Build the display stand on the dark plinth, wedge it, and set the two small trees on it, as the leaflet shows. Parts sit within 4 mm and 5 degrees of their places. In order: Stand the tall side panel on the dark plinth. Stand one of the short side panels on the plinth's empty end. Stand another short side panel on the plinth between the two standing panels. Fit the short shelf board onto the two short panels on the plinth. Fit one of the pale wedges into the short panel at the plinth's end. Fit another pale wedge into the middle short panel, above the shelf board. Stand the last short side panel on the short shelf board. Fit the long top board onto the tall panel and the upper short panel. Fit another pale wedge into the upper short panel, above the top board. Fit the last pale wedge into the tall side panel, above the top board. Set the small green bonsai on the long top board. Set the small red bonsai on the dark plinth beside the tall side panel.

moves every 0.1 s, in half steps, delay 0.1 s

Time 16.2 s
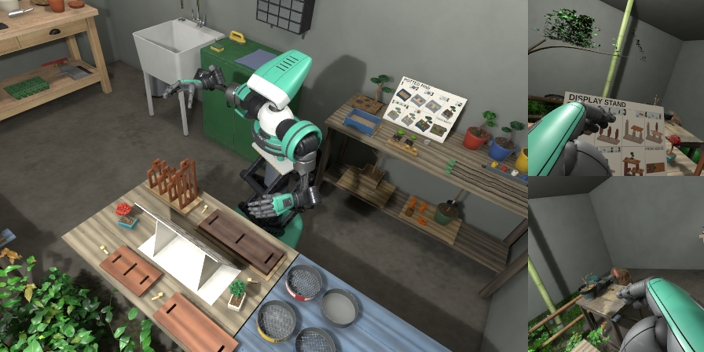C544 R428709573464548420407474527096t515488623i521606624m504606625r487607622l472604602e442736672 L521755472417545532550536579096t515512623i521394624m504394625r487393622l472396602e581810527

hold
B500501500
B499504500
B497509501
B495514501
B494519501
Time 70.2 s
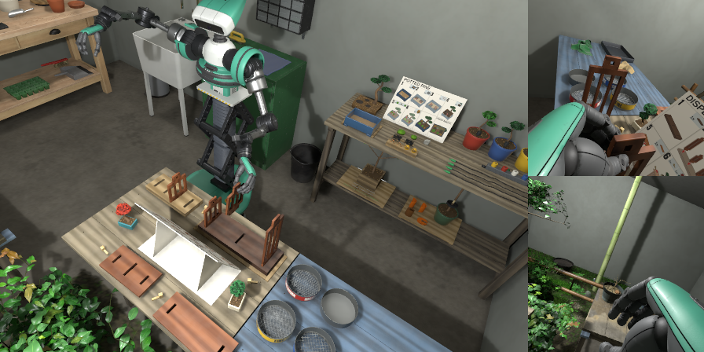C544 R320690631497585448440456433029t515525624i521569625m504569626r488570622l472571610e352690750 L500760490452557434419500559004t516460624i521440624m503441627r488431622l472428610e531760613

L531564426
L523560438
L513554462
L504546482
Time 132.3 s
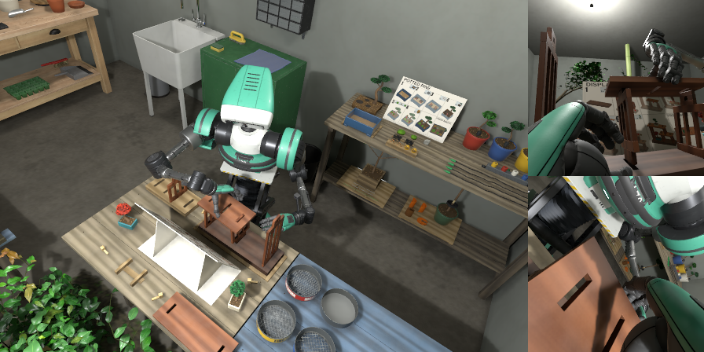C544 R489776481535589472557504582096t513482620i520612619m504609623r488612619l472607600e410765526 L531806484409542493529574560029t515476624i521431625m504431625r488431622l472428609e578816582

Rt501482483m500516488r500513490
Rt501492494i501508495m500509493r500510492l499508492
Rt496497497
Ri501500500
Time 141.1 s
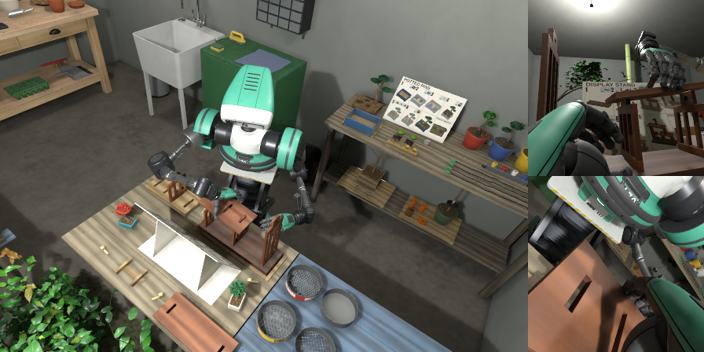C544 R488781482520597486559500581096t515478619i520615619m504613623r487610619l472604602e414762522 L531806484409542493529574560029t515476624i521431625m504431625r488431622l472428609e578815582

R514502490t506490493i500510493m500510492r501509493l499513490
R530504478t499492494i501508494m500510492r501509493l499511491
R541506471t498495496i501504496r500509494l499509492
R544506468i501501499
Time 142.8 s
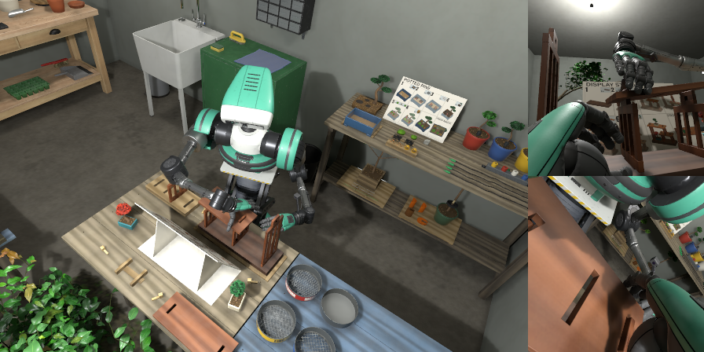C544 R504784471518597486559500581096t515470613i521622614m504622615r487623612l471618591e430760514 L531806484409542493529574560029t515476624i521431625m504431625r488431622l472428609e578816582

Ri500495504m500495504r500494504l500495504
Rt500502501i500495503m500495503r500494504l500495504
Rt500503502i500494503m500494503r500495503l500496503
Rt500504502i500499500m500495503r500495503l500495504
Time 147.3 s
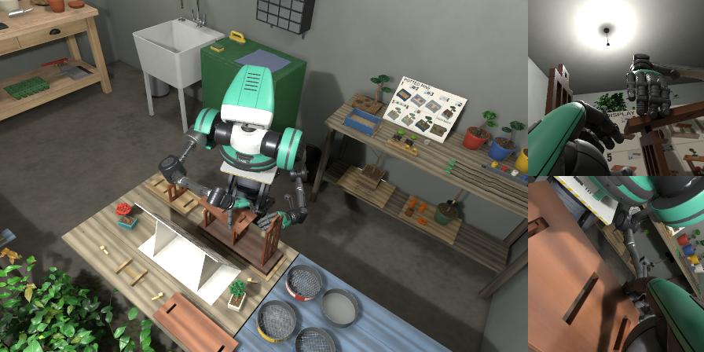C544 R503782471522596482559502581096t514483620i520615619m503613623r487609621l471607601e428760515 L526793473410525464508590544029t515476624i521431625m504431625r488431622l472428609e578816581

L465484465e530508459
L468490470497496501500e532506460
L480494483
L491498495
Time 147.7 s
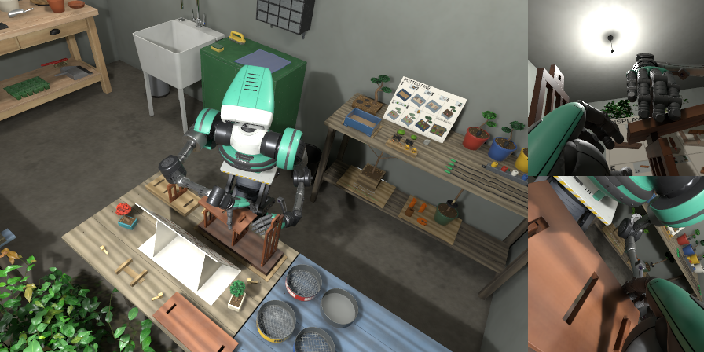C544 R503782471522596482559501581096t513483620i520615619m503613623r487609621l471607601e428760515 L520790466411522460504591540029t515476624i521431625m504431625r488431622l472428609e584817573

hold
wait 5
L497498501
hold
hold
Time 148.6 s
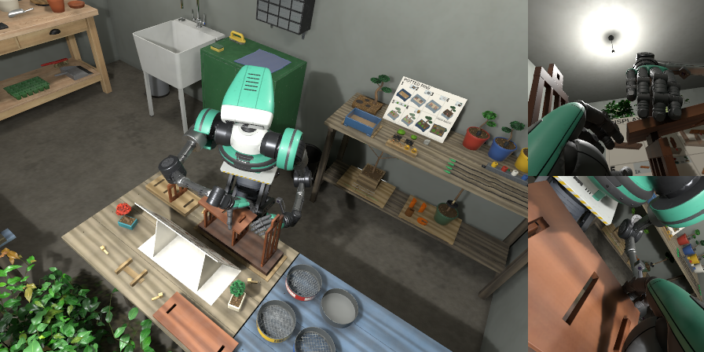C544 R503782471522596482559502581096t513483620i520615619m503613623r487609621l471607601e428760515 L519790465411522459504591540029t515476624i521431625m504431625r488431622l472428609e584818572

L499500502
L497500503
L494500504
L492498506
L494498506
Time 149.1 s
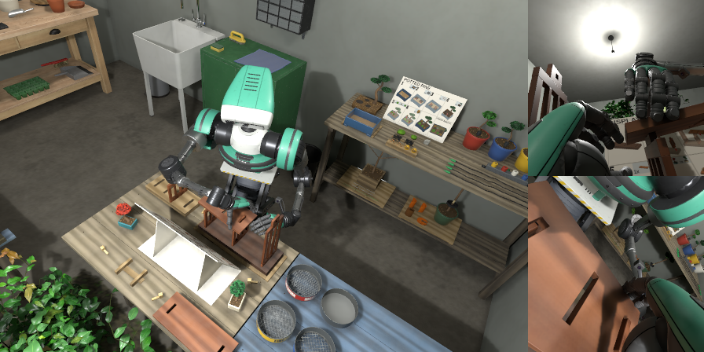C544 R503782471522596482559501581096t514483620i520615619m503613623r487609621l471607601e428760515 L519790466411522459504591540029t515476624i521431625m504431625r488431622l472428609e584818572

R495496503 L494496504
L494496504
L494496506
L494496506
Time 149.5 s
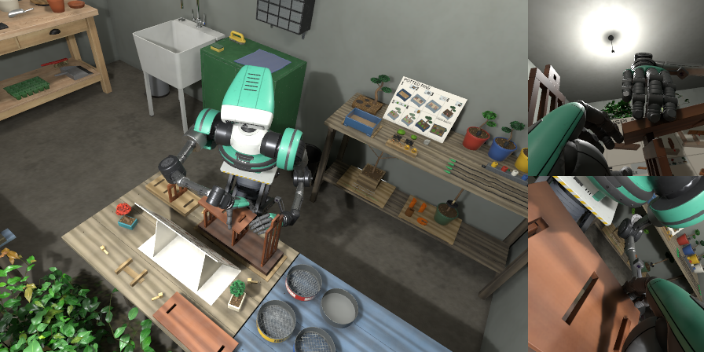C544 R503781471522596482559502581096t514483620i520615619m503613623r487609621l471607601e427760515 L518790466411522459504591541029t515476624i521431625m504431625r488431622l472428609e584817573

R497500503 L492496506
L492496506
R497500501
hold
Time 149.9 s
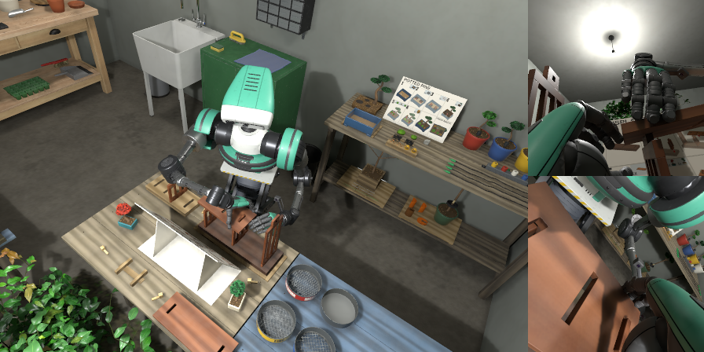C544 R502781471522596482559501581096t514483620i520615619m503613623r487609621l471607601e427760515 L517790467411522459503591541029t515476624i520431625m504431625r488431622l472428609e584817573

Li501501501
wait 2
Li502501500
R499498502 L495498503
R499498502499500497500 L496498501
L497498501
R497496501 L498498499
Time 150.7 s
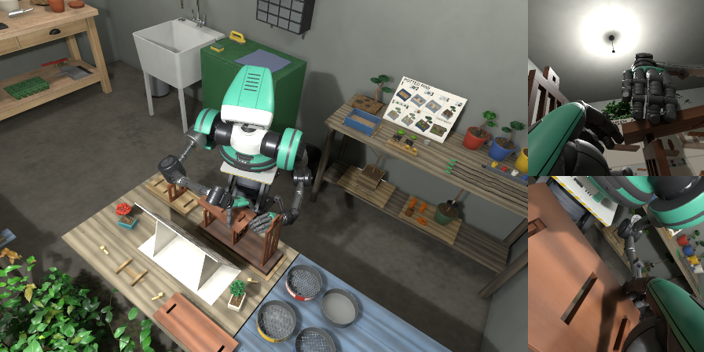C544 R502781471523596482558501581096t514483620i520615619m504613623r487609621l471607601e427760515 L518789467411521459503591541029t515475624i521431626m504431625r488431622l472428609e584817573

R497496501498500499500 L500496500
R497496501499500497500 L500496500i501500499
R497494501 L503496499
R497494503499500497500 L503496497
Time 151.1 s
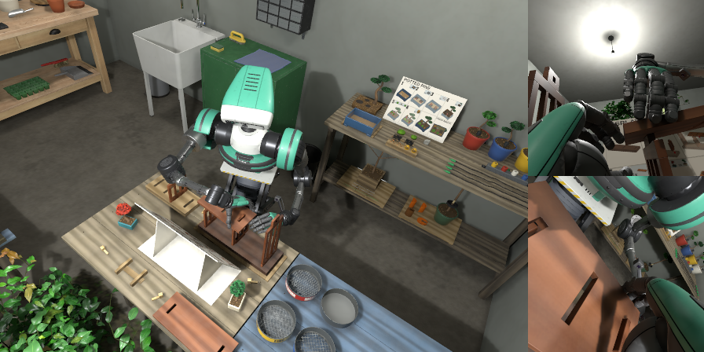C544 R502781472524595481559501581096t514483620i520615619m504613623r487609621l471607601e426760515 L518789467411522459504591541029t515475624i522432626m504431625r488431622l472428609e584817573

R497494503499500497500 L505496497i499500500
R497496501499498496500
R499494502 L503496499
R499496502
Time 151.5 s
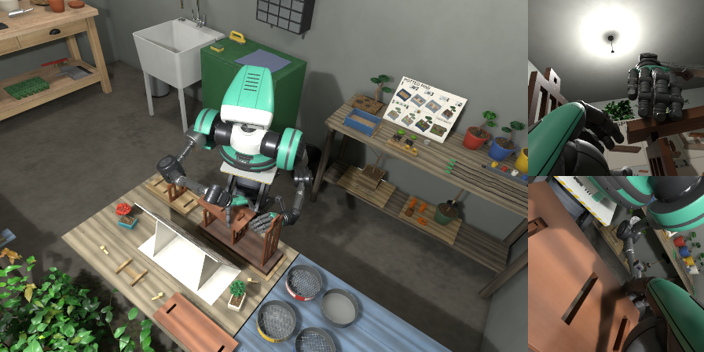C544 R502780472526595481558501581096t514483620i520615619m504613623r487609621l471607601e425760516 L518788466411522459504591540029t515475624i522432625m504431625r488431622l472428609e585817572

Rt497517504
hold
hold
R500498500498500499500
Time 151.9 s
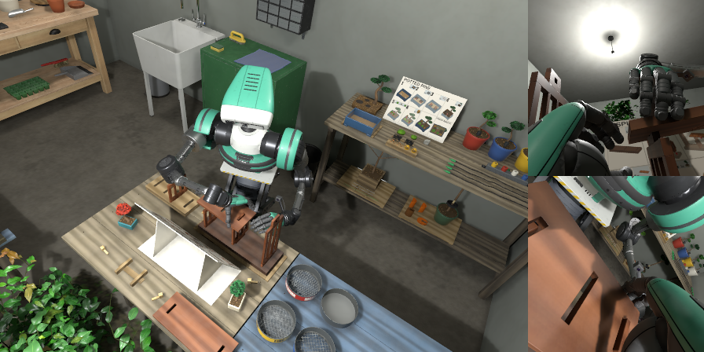C544 R502779472526595481558500582096t514483620i520615619m504613623r487609621l471607601e425761516 L519788466411522459504591540029t515475624i521432625m504431625r488431622l472428609e585817572

R500496500
R500496500499500497500
R500496500
hold
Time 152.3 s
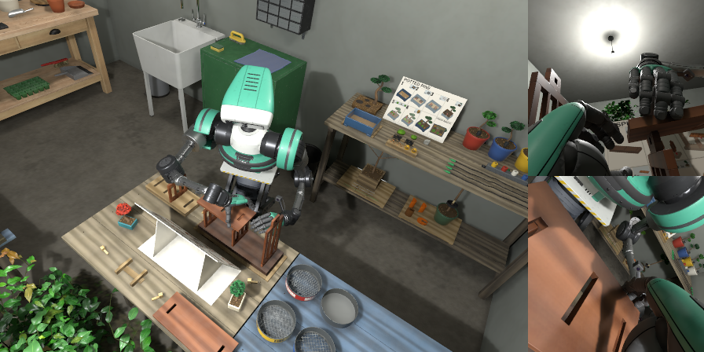C544 R502779472527594480558501581096t514483620i520615619m504613623r487609621l471607601e425761516 L519788466411522459504591540029t515475624i521432625m504431625r488431622l472428609e585817572

R500496500498498499500
hold
R500496500499500497500
R500496500499500497500
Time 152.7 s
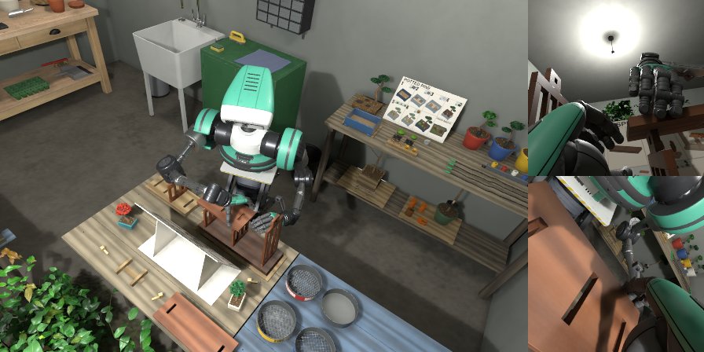C544 R502779472528594479558501582096t514483620i520615619m504613623r487609621l471607601e425761516 L519788466411522459504591540029t515475624i521432625m504431625r488431622l472428609e585817572

hold
hold
R500496500
hold
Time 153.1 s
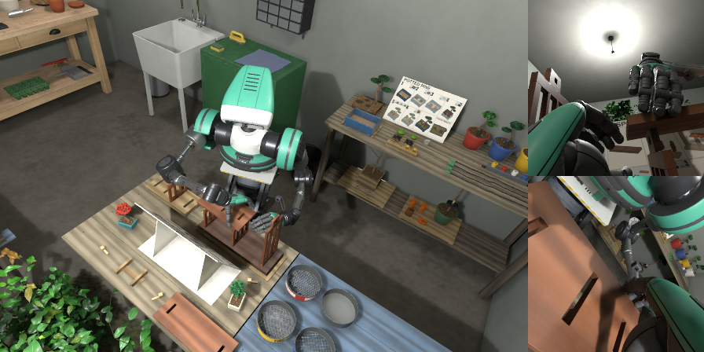C544 R502778472529593479558501582096t514483620i520615619m504613623r487609621l471607601e425761516 L519788466411522459504591540029t515475624i521432625m504431625r488431622l472428609e585817572

R500498500
hold
hold
R500498500 L517504520e511486525
L532510538503502499500e516476547
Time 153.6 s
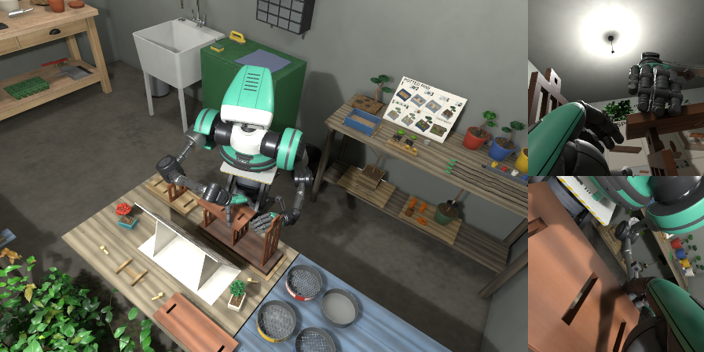C544 R502778472529593479558501582096t514483620i520615619m504613623r487609621l471607601e425761516 L519788466411522459504591540029t515475624i521432625m504431625r488431622l472428609e585817572

R501498503498498499500 L538520550508508496500e529466554
L536528550515514492500
R500498500 L527536545523520489500
L519538538525524487500
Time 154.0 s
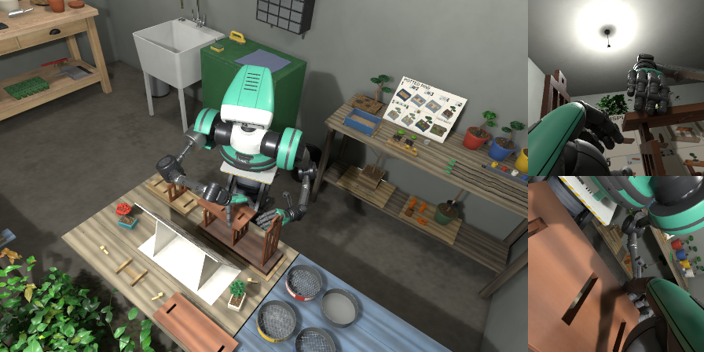C544 R502778472529593478557501582096t514483620i520615619m504613623r487609621l471607601e425761516 L526793476410528467510588546029t515475624i521432625m504431625r488431622l472428609e590811581

L515536532525524487500
L514532528523520489500
L511524523520516490500
L507518517515512492500
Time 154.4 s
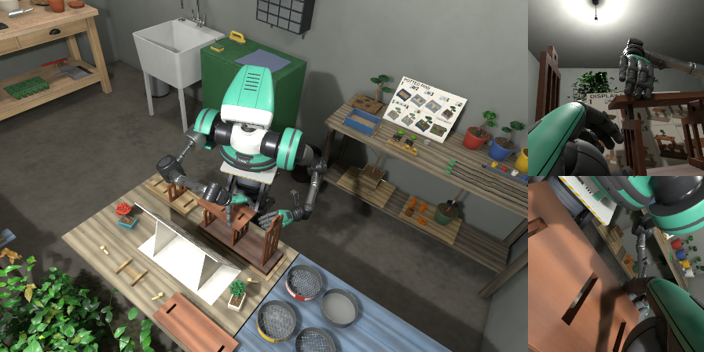C544 R502778472529593478557501582096t514483620i520615619m504613623r487609621l471607601e425761516 L529800483409539486525578558029t515475624i521432625m504431625r488431622l472428609e602803582

L503510509508508496500
hold
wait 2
R497498501
R497498501500500500500 L500500500
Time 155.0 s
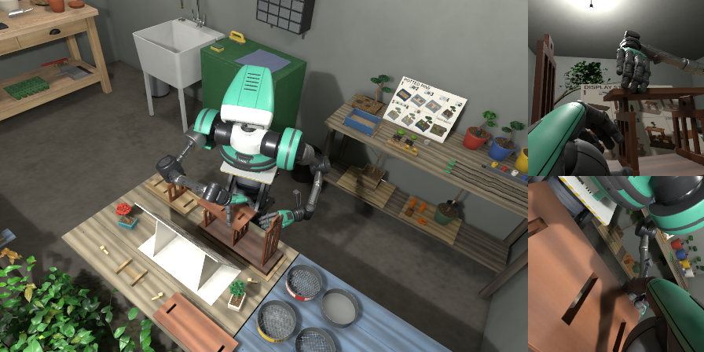C544 R502778472529593478557501582096t514483620i520615619m504613623r487609621l471607601e425761516 L530802485410542493529574561029t515475624i521432625m504431625r488431622l472428609e605801581

R497500503
R497500503502502501500
hold
R499498504
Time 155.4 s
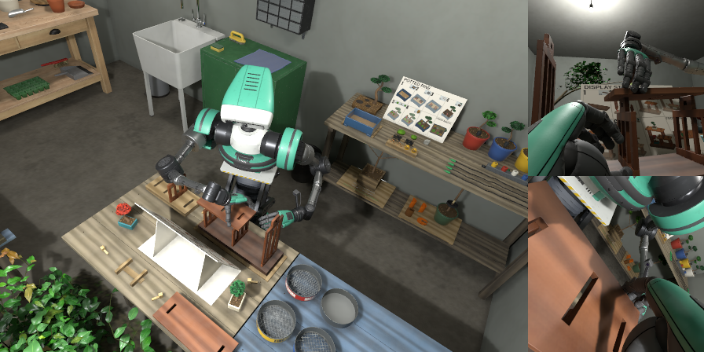C544 R502778472529593478558501582096t513483620i520615619m504613623r487609621l471607601e424761516 L530802485410542493529574560029t515475624i521432625m504431625r488431622l472428609e605801581

hold
R499500502499500497500
hold
hold
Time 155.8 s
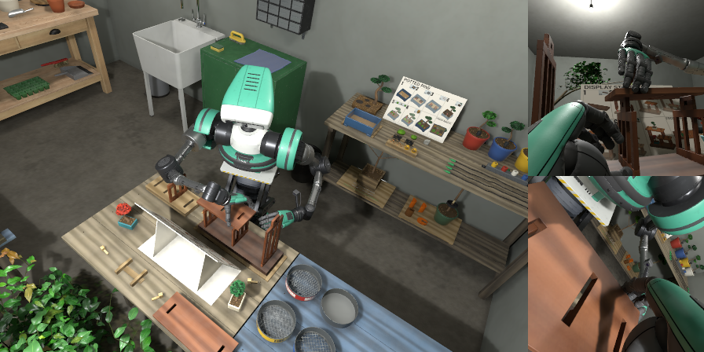C544 R501778472529593478558501581096t513483620i520614620m504613623r487609621l471607601e424761517 L530802485410542493529574560029t515475624i521432625m504431625r488431622l472428609e605801581

hold
R499500502499502497500
hold
hold
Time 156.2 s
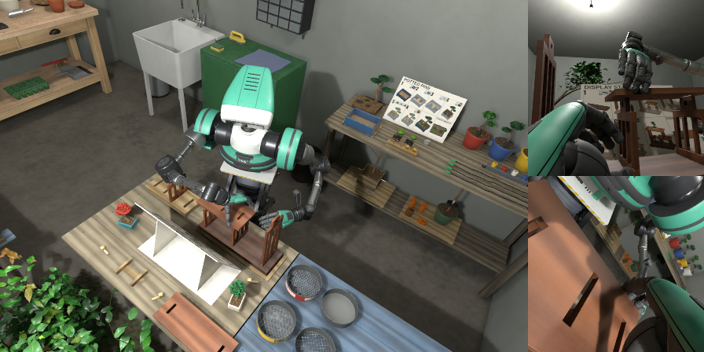C544 R501778472530593478558501581096t512483620i520614620m504613623r487609621l471607601e423762517 L530802485410542493529574560029t515475624i521432625m504431625r488431622l472428609e605801581

hold
hold
R499498502499500497500
R497498503499502497500
R496498505
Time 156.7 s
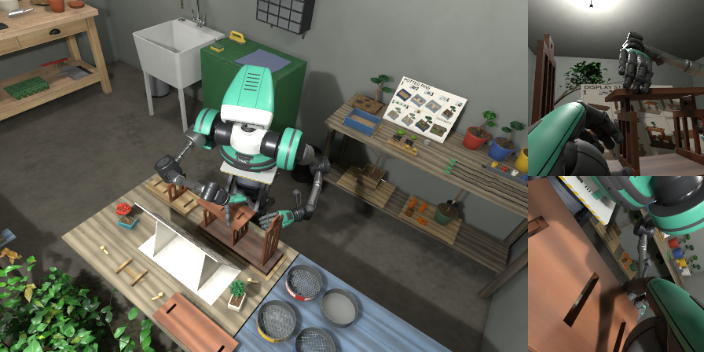C544 R501778472531592477559500581096t512483620i520614620m504613623r487609621l471607601e423762517 L530802485410542493529574561029t515475624i521432625m504431625r488431622l472428609e605801581

hold
hold
R500498500
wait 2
R500502500
R503508499
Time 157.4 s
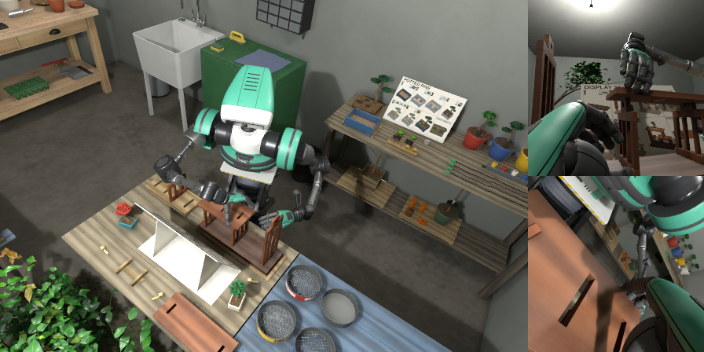C544 R501778473531592476559500580096t512483620i520614620m504613623r487609621l471607601e422763518 L530802485410542493529574560029t515475624i521432625m504431625r488431622l472428609e605801581

R503510499
R503510499
R503510499
R503510499
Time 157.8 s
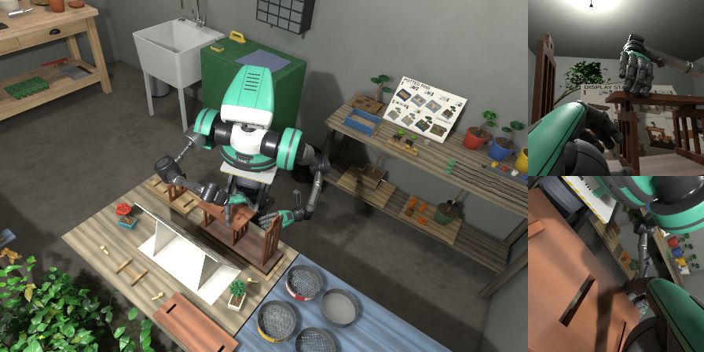C544 R501780472531592477559500580096t512483620i520614620m504613623r487609621l471607601e422764518 L530802485410542493529574560029t515475624i521432625m504431625r488431622l472428609e605801581

R502510501
R500510500
R500506500
hold
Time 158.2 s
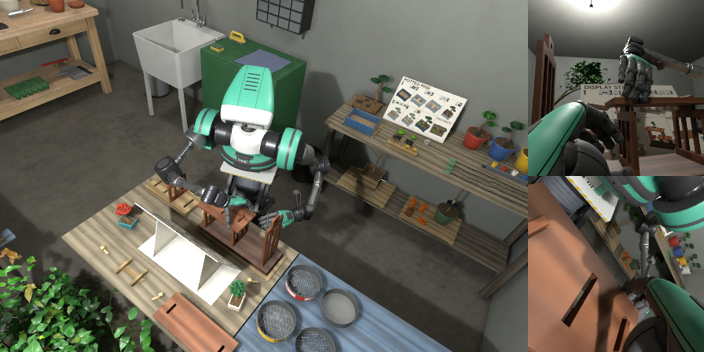C544 R502783472531592477559500580096t512483620i520614620m504613623r487609621l471607601e422765518 L530802485410542493529574560029t515475624i521432625m504431625r488431622l472428609e605801581

hold
R502502501501500503500
R502506501
R503508499503500505500
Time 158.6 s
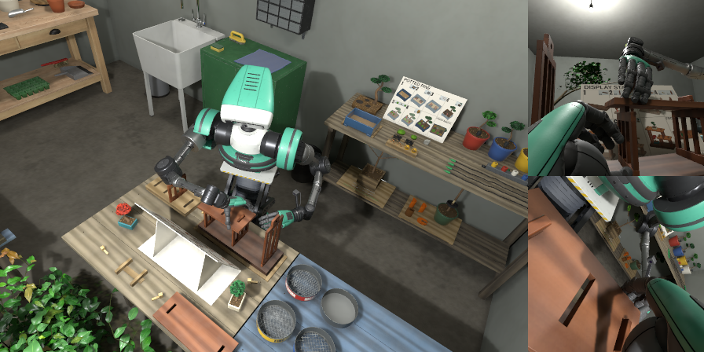C544 R502783472531592477559500580096t513483620i520614620m504613623r487609621l471606601e422765518 L530802485410542493529574560029t515475624i521432625m504431625r488431622l472428609e605801581

R503510499504500506500
R503514499504500506500e506492496
R503516499504500506500
R503518497r501497501
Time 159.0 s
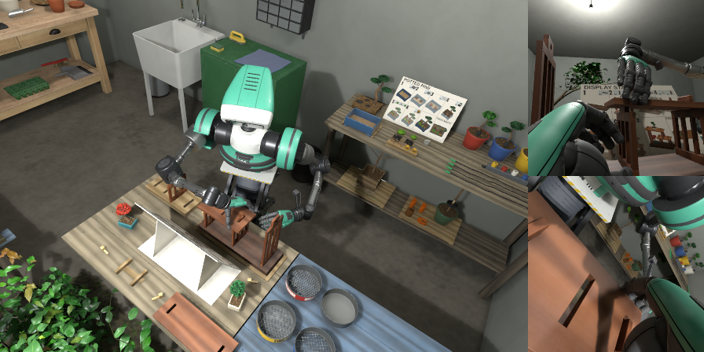C544 R502783472529593479559500580096t512482620i520614620m503613623r486611620l471606601e423764517 L530802486410542493529574560029t515475624i521432625m504431625r488431622l472428609e605801581

R503520497504500506500
R503520497t501518505m501490502
Rt502518505
hold
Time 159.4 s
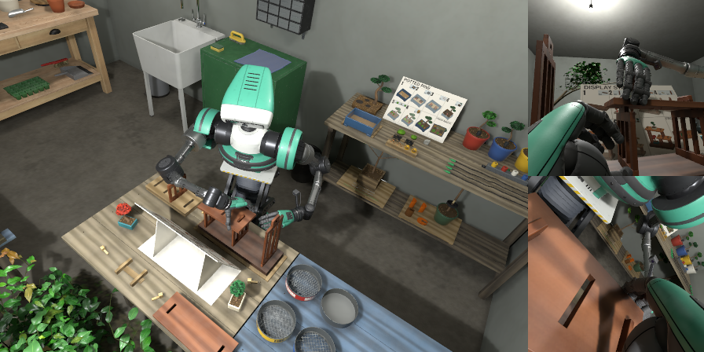C544 R502784472527594481559499580096t511481619i520614620m503612623r487612620l471606601e424763517 L530802486410542493529574560029t515475624i521432625m504431625r488431622l472428609e605801581

hold
R501510498
R500506500
R500502500500500500500
R500498500
R497498501
